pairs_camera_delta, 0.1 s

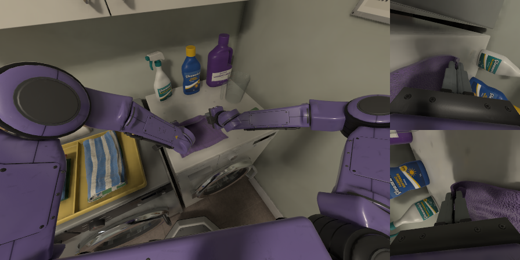R 70 -73 721, -33 -19 92, 26 93 28, 8. L -115 -5 667, -33 -20 92, -26 -92 -29, 4. Base. Head -8 52. Camera 565, 0 -61 -79

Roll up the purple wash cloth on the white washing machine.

R: position x=+4 y=+11 z=+1 rotation rx=+6.5 ry=-2.4 rz=+1.8 grip=+1 | L: position x=+4 y=+12 z=+1 rotation rx=+6.0 ry=-2.4 rz=+1.8 grip=-2 | base forward=+0 left=+0 turn_left=+0.0 | head pan=+0.1 tilt=+0.0
